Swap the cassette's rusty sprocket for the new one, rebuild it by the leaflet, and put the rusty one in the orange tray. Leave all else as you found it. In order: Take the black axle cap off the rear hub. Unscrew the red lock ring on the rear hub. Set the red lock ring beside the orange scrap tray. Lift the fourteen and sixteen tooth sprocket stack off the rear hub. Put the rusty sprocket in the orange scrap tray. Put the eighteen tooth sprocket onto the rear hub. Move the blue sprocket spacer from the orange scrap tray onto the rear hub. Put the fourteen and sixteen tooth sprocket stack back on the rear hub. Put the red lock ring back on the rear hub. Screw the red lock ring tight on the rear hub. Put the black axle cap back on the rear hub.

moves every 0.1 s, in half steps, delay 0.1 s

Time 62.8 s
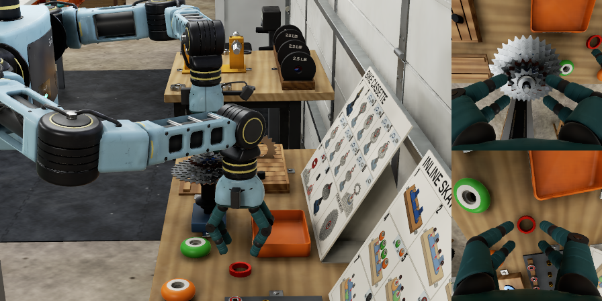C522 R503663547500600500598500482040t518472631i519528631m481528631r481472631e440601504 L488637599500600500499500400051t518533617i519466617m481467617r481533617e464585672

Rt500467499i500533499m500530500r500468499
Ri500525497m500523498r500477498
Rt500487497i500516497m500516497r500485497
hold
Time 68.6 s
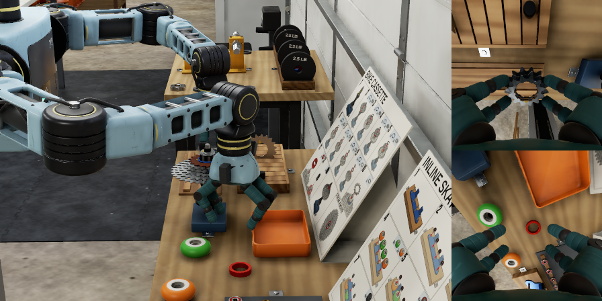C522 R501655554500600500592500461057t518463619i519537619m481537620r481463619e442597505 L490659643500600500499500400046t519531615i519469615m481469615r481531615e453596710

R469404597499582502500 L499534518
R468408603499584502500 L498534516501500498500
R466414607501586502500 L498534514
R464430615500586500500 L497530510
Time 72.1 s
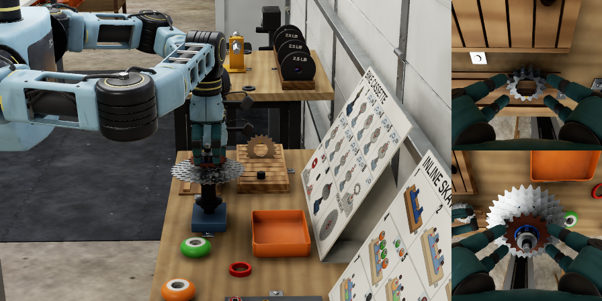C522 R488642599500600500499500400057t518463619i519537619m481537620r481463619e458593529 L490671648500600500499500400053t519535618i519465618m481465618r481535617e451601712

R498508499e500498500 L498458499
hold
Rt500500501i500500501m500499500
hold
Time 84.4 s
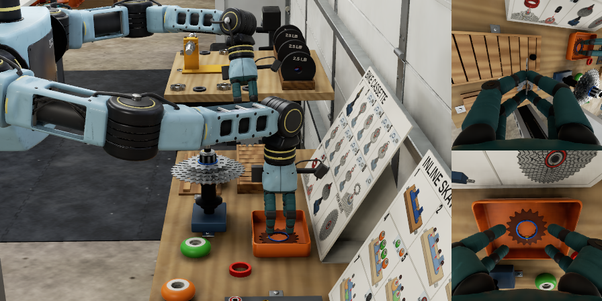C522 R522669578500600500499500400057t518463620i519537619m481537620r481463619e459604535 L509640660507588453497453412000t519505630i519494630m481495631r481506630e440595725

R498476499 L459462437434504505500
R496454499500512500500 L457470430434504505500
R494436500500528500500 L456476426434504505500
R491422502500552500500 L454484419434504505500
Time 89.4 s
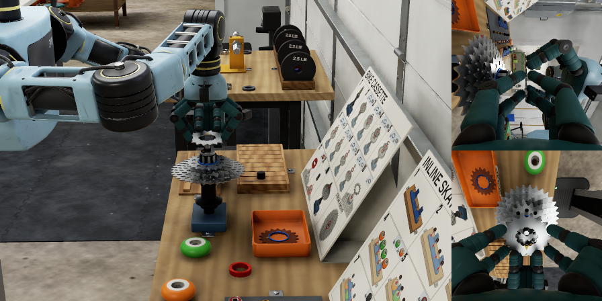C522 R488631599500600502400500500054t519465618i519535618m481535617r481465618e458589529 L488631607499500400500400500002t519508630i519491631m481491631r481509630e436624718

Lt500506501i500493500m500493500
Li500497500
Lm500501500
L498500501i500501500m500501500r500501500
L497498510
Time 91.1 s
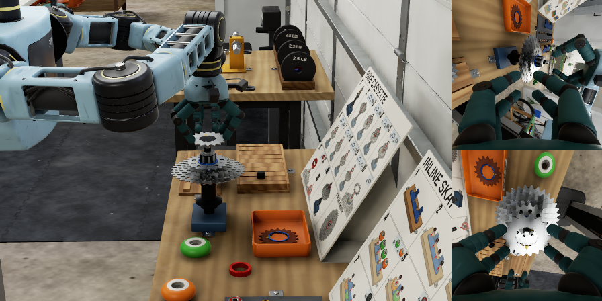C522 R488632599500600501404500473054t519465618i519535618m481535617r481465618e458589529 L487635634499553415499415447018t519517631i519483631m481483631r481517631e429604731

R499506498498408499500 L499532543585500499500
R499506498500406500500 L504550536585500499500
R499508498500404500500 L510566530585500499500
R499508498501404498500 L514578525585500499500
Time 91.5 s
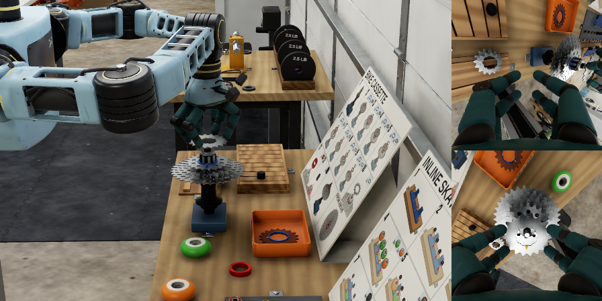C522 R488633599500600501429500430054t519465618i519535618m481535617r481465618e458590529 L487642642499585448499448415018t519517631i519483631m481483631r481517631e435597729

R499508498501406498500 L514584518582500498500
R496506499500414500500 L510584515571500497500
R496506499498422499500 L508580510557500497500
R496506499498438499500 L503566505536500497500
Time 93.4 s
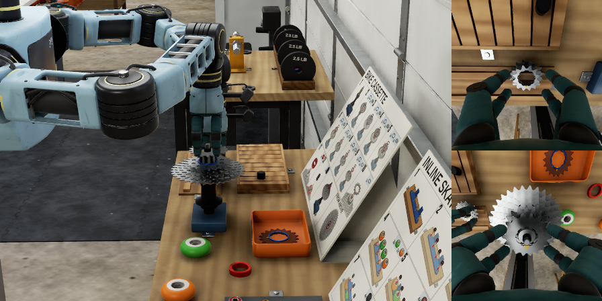C522 R488638599500600500499500400054t519465618i519535618m481535617r481465618e458592530 L490664647500600500499500400069t519545636i519459635m481459635r481542636e451597712

Li500481496
hold
Lr500503499
hold
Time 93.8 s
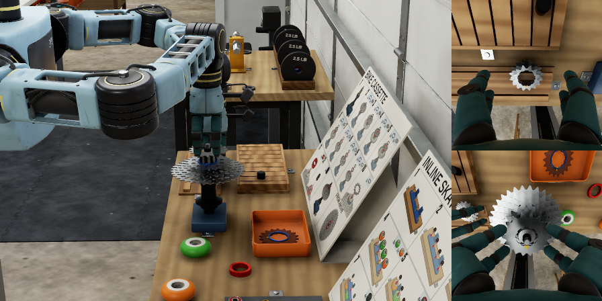C522 R488638599500600500499500400054t519465618i519535618m481535617r481465618e458592530 L490664647500600500499500400112t519566632i519435631m481435631r481566631e451597712

R496502499500498500500
R494506498
R494508498500496500500
R496510499
R496510499
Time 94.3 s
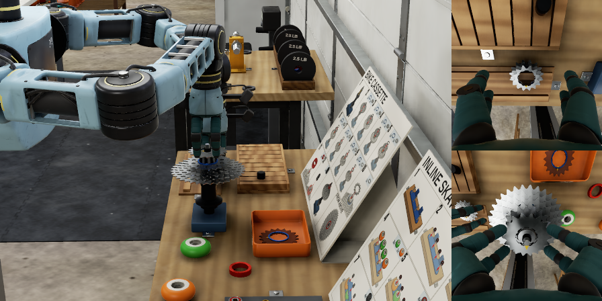C522 R488638599500600500499500400054t519465618i519535618m481535617r481465618e458593529 L490664647500600500499500400112t519566631i519434631m481434631r481566631e451597712

R496508499
hold
R498502499
hold
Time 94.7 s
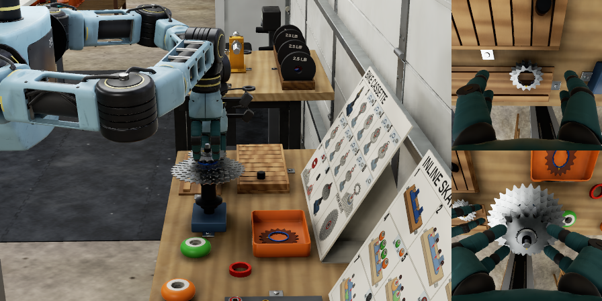C522 R488640599500600500500500400054t519465618i519535618m481535617r481465618e458593529 L490664647500600500499500400112t519566631i519434631m481434631r481566631e451597712

hold
hold
R498502499
R498506499
R498510499
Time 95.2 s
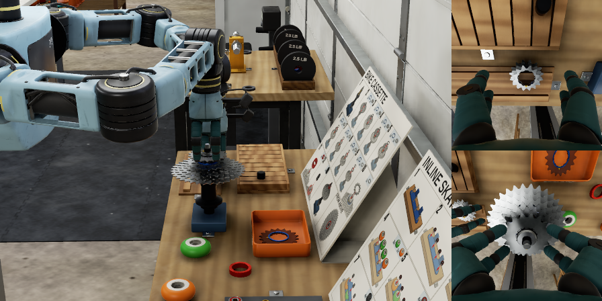C522 R488641599500600500500500400054t519465618i519535618m481535617r481465618e458594529 L490664647500600500499500400112t519566631i519434631m481434631r481566631e451597712

R498512499
R496512499
R496510499
hold
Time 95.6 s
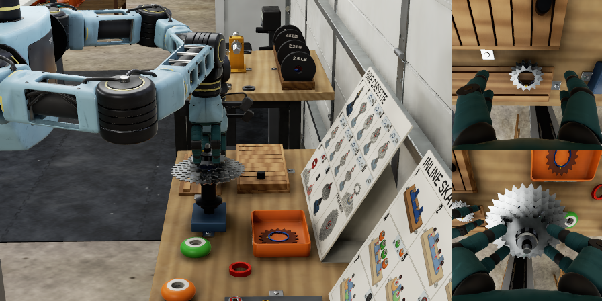C522 R488643599500600500500500400054t519465618i519535618m481535617r481465618e458594529 L490664647500600500499500400112t519566631i519434631m481434631r481566631e451597712

hold
R498500499i501490497m501492499r501509498
hold
hold
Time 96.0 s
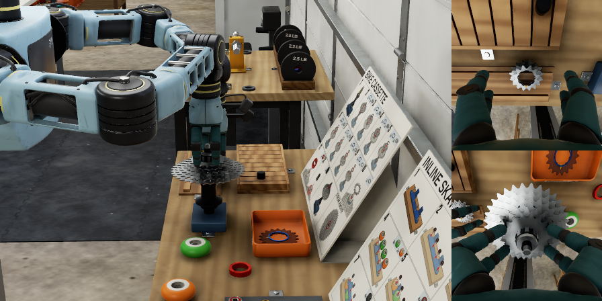C522 R488643599500600500500500400054t519465618i519535618m481535618r481465618e458595529 L490664647500600500499500400112t519566631i519434631m481434631r481566631e451597712

R498498499t500503499i501495498m501496499r501504499 Lt500488500i500512500m500512500r500488500
R498496499t500500501i500500499m500500499r500500499 L498500499
R498494499t500497503i500503503m500503502r500497503 L498502499i500511500m500512500
R498490499 L498504499t500491499i500510499m500510499r500490499
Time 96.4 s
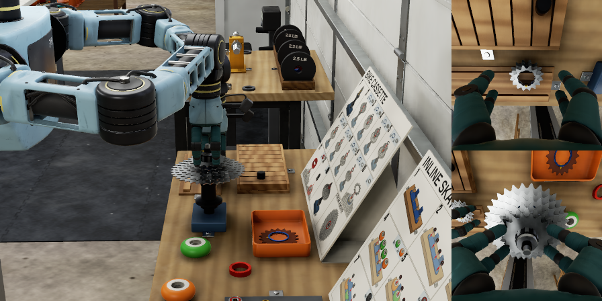C522 R488643599500600500500500400054t519465618i519535618m481534617r481465618e458595529 L490664647500600500499500400096t519555632i519444632m481444632r481556632e451597712

R498482499 L498504499t500490499i500511499m500511499r500490499
R498472499m500502502 L498504499t500489496i500511497m500511495r500489497e503496497
R498456499 L498504499t500488488i500512489m500513488r500488489
R501444496t499507494i500491493m500491493r500509493 L498504499t500489489i500511490m500511490r500488490
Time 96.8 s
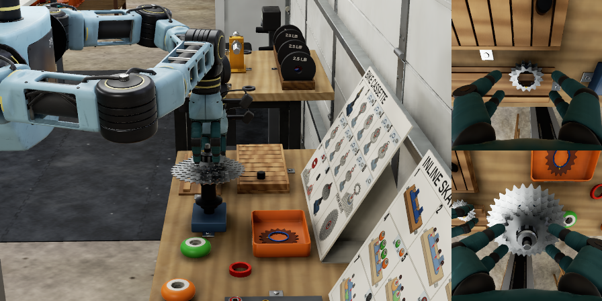C522 R488640599500600500501500400060t519462621i519538621m481538620r481462621e458594529 L490665647500600500499500400072t519544629i519455630m481456629r481545630e451597712

R513448489t500512489i500487489m500487489r500512489 L498504499t500496499i500506500m500506499r500494501
R531464479t500511490r500511490 L498504499t500499497i500502495m500504494r500498496
R556482463t501509493i500491493m500491493r500509493 L498506499t500501499i500500499m500500499r500500499
R578496449t500502500i500498499m500498499r500502499 L498506499t500497496i500505497m500504497r500495496
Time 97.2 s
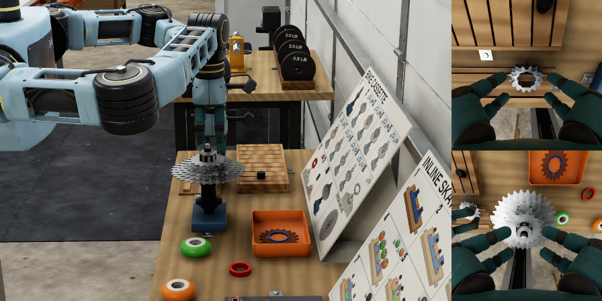C522 R491633597500600500500500400037t519474611i519527611m481526611r481473611e458591529 L490666647500600500499500400057t519537622i519463624m481465622r481537625e451597712

R596514437t500503499i500495498m500495498r500505498 L498506499t500497496i500503494m500501496r500497494
R603532433501502498500t500500499i500500499m500499500r500499500 L498504499t500499500i500501499m500500499r500499500
R603552433t500502498i500497498m500497498r500502498 L498504499t500498499i500504498m500504498r500497499
R596570437i500499500m500499500 L498504499t500500499i500499500m500499500r500502500
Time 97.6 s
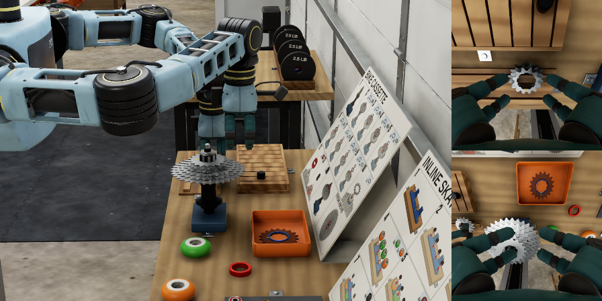C522 R506635588499600500500500400031t519476609i519523609m481523609r481476610e458591529 L490667647500600500499500400052t519534619i519466620m481466619r481534620e451597712

R581590446i500499500r500502499 L498504499t500497498i500503499m500504499r500497498
R566606456t500501500r500501500 Lt500496498i500505498m500506498r500495497
R544616469 Lt500501500i500498500m500499500r500502500
R529614479 Lt500499499i500502498m500502498r500499499
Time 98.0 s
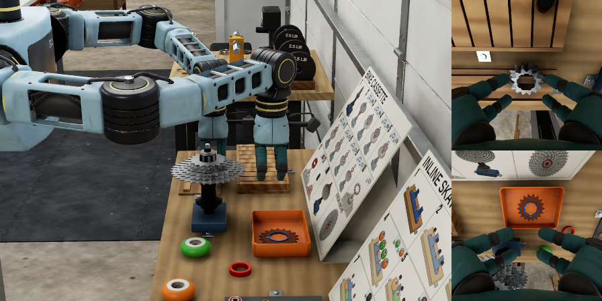C522 R519649580498600501500501400028t519478609i519522609m481522609r481478609e459595532 L490668647500600500499500400046t519531617i519469619m481470618r481531619e451598712

R514602487 L496500499t500502499i500497498m500496499r500503498
R506586493 Lt500501499
R501566496
R498548499
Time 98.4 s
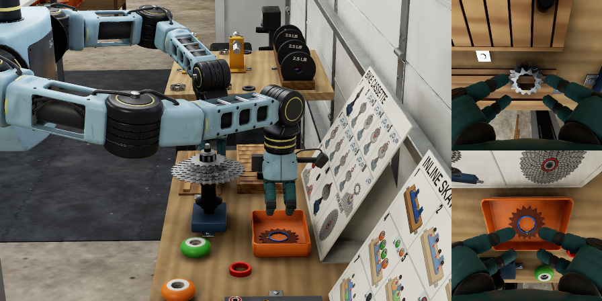C522 R522665578499600500500500400028t519478609i519522609m481522609r481478609e459602535 L490668647500600500499500400049t519533616i519467617m481468617r481533617e451598712

R498528499
hold
hold
hold
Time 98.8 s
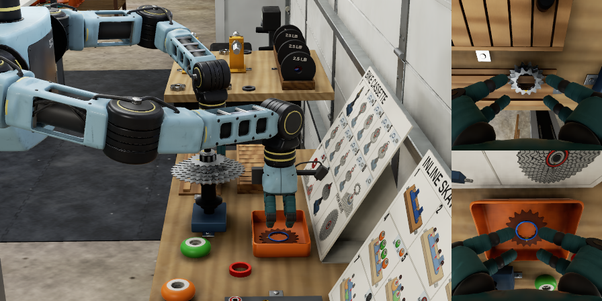C522 R522670578500600500500500400028t519478609i519522609m481522609r481478609e459605535 L490668647500600500499500400050t519533616i519467617m481467617r481534617e452598712

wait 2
R496506501
R496514501
R496526501
R496532501
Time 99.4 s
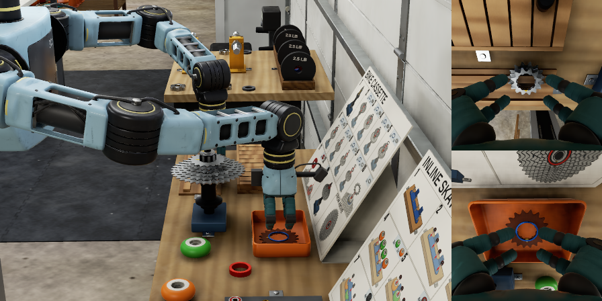C522 R522672578500600500500500400028t519478609i519522609m481522609r481478609e459605535 L490668647500600500499500400050t519533616i519467617m481467617r481534617e452598712

R496532501
R496528499
R498520499
R498516499
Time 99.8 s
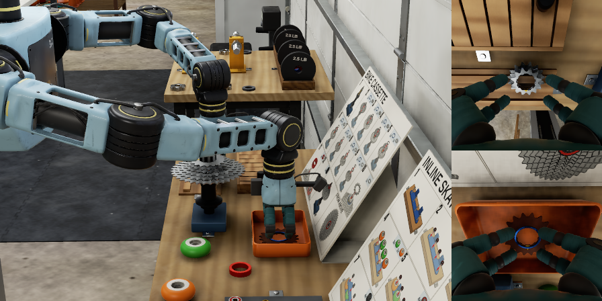C522 R522677578500600500500500400028t519478609i519522609m481522609r481478609e459608536 L490668647500600500499500400050t519533616i519467617m481467617r481534617e452598712

R498510499
hold
hold
Rt500511500i500488500m500489500r500512500
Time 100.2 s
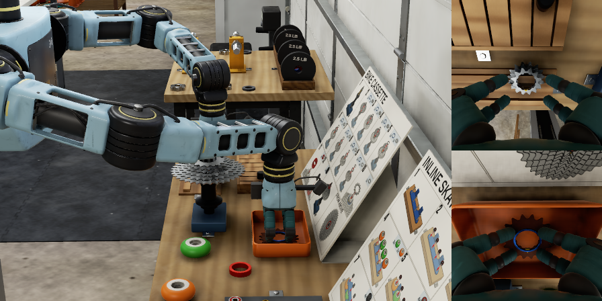C522 R522678578500600500500500400028t519478609i519522609m481522609r481478609e459608537 L490668647500600500499500400050t519533616i519467617m481467617r481534617e452598712

Rt500501500i500498499m500498499r500502499
Rt500503499i500495498m500495498r500505498
Rt500502499i500496498m500495498r500504498
hold
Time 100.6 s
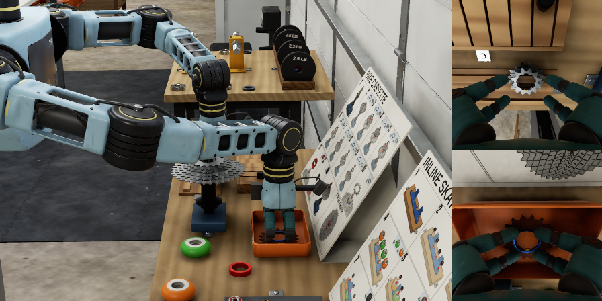C522 R522678578500600500500500400018t519482608i519517608m481517608r481483608e459609537 L490668647500600500499500400050t519533616i519467617m481467617r481534617e452598712

R496500499m500496499
hold
Rt500503499i500496498r500504498
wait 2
R496496499
R496490499
R498480499
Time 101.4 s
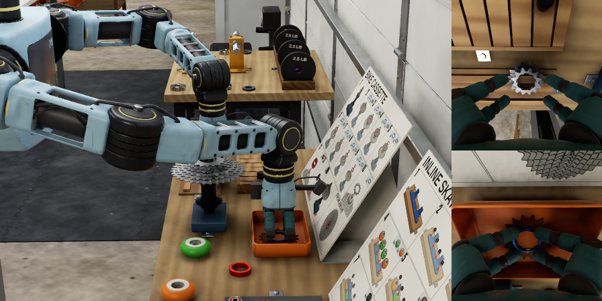C522 R522678578500600500500500400017t519483609i519517609m481516609r481483609e459609537 L490668647500600500499500400050t519533616i519467617m481467617r481534617e452598712

R498470499
R498458499
R496448499
R496440499
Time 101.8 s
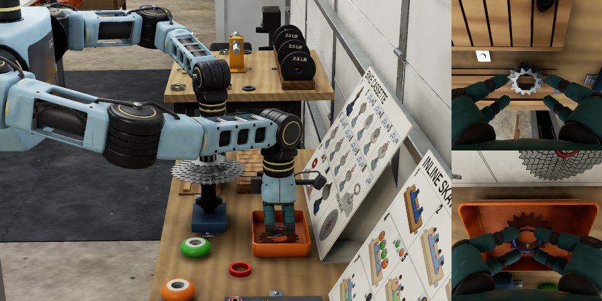C522 R522675578500600500500500400017t519483609i519517609m481516609r481484609e459607536 L490668647500600500499500400050t519533616i519467617m481467617r481534617e452598712

R496438501
R495438503
R493440502
R493440502
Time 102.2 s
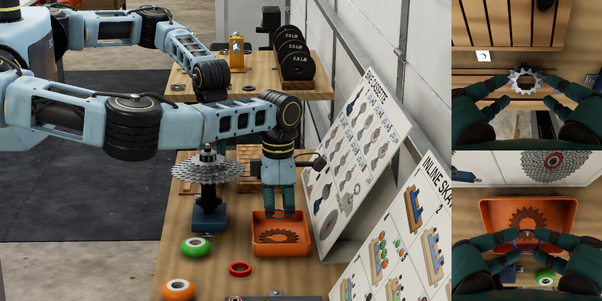C522 R522665578500600500500500400017t519483609i519517609m481516609r481484609e459603534 L490668647500600500499500400050t519533616i519467617m481467617r481534617e452598712

R491440504
R490438506
R488438505
R483440508
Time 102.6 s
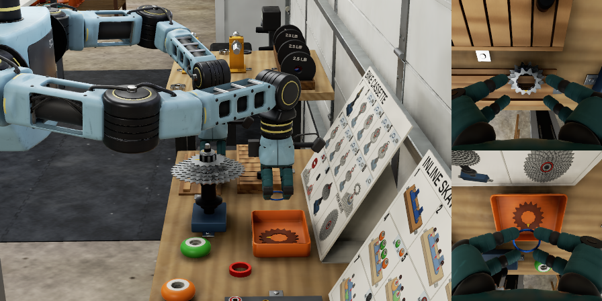C522 R521655579500600500500500400017t519483609i519517609m481516609r481484609e459599533 L490668647500600500499500400050t519533616i519467617m481467617r481534617e452598712

R476440510
R466440518
R458440526
R443440534
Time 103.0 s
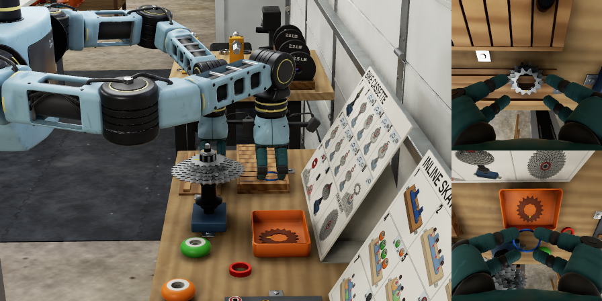C522 R519647580500600500500500400017t519483609i519517609m481516609r481484609e459595531 L490668647500600500499500400050t519533616i519467617m481467617r481534617e452598712

R428442542
R410446554499502502500
R396456561e497478495
R393470566e500486500
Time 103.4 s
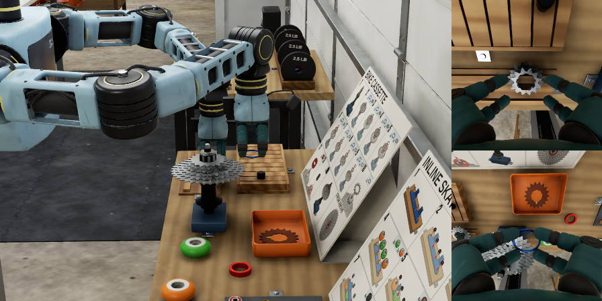C522 R510638586501600500500500400017t519483609i519517609m481516609r481484609e458592529 L490668647500600500499500400050t519533616i519467617m481467617r481534617e452598712

R398486561e502492507
R420502549
R443518534
R466526520
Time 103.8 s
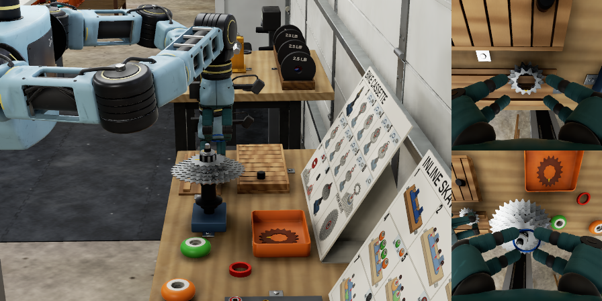C522 R492633597501600500499500400017t519483609i519517609m481516609r481484609e458590529 L490668647500600500499500400050t519533616i519467617m481467617r481534617e452598712

R481532509
R491532504
R496528501
R496518499
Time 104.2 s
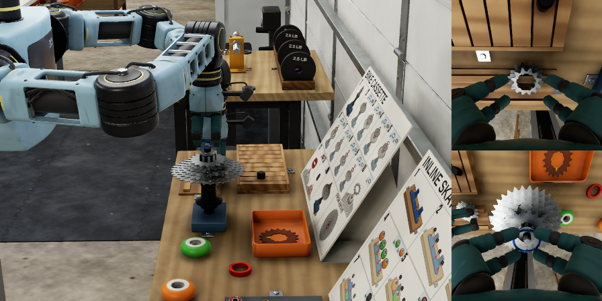C522 R488638599500600500499500400017t519483609i519517609m481516609r481484609e458592529 L490668647500600500499500400050t519533616i519467617m481467617r481534617e452598712

hold
hold
R498500499
hold
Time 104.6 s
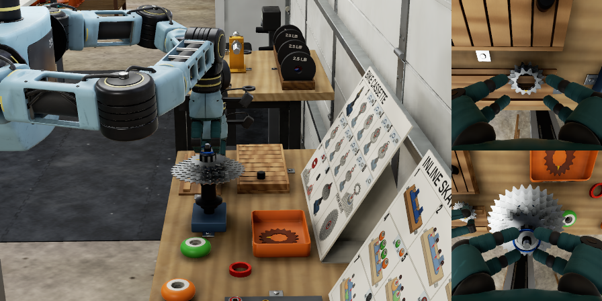C522 R488640599500600500499500400017t519483609i519517609m481516609r481484609e458593529 L490668647500600500499500400050t519533616i519467617m481467617r481534617e452598712

hold
R498504499
R498508499
R498514499
R498516499
R498516499
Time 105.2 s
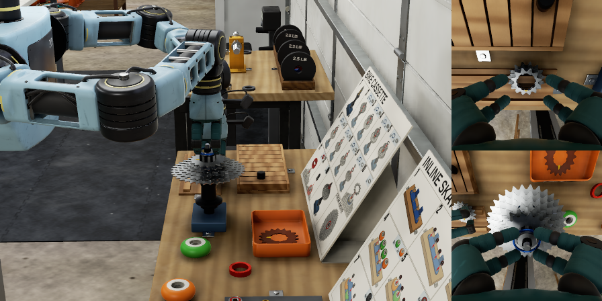C522 R488641599500600500499500400017t519483609i519517609m481516609r481484609e458593529 L490668647500600500499500400050t519533616i519467617m481467617r481534617e452598712

R498516499
R498514499
R496514499
hold
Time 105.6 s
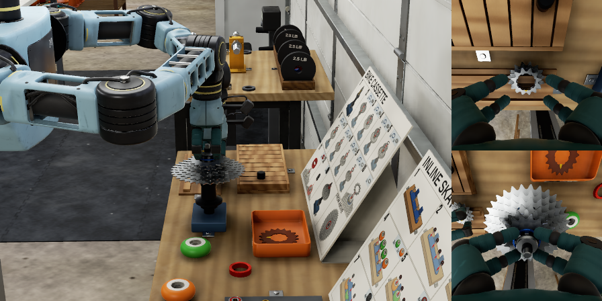C522 R488644599500600500499500400017t519483609i519517609m481516609r481484609e458595529 L490668647500600500499500400050t519533616i519467617m481467617r481534617e452598712

hold
hold
L498510499
L498520501
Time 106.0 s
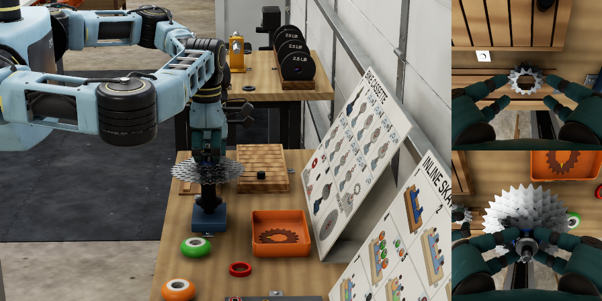C522 R488645599500600500499500400017t519483609i519517609m481516609r481484609e458595529 L490668647500600500499500400050t519533616i519467617m481467617r481534617e452598712

L499530502
L499532502
L500530500
L498524499
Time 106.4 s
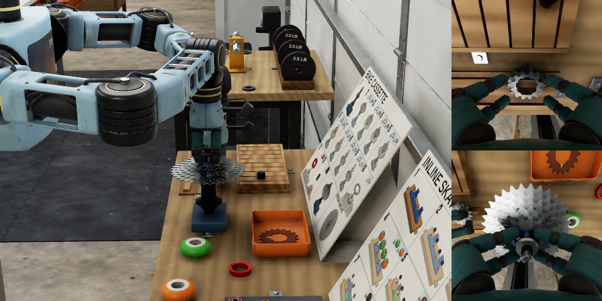C522 R488645599500600500499500400017t519483609i519517609m481516609r481484609e458595529 L490672648500600500499500400050t519533616i519467617m481467617r481534617e452599712

L498516499
hold
hold
Lt500494495i500506495m500506495r500494495
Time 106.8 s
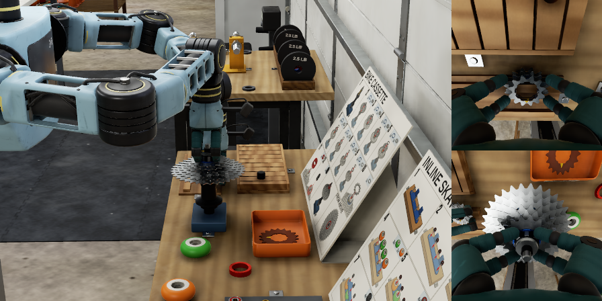C522 R488645599500600500499500400017t519483609i519517609m481516609r481484609e458595529 L490675648500600500499500400050t519533616i519467617m481467616r481534617e452601711

hold
Lt500498499m500501500r500497498
Lt500499500i500502500m500503499r500498500
Lt500497500i500505500m500506499r500495500
Lr500495499
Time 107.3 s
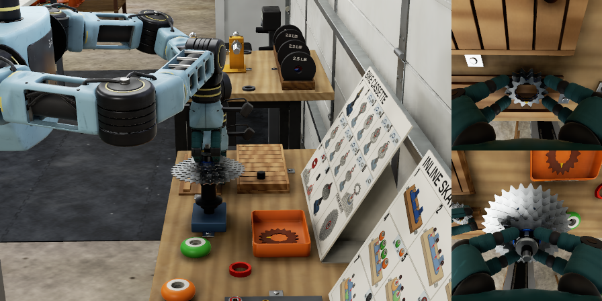C522 R488645599500600500499500400017t519483609i519517609m481516609r481484609e458595529 L490675647500600500499500400045t519531615i519469615m481468615r481531615e452601711

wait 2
R498498499t500501499i500498499m500498499r500502499 L498496499t500495498i500507498m500508497r500492498
R498496499t500501500i500501500m500501500r500501500 L498492499m500509497
R498494499t500498500i500502500m500502500r500498500 L498484499i500508498
R498490499t500495500i500505500m500505500r500495500 L498476499
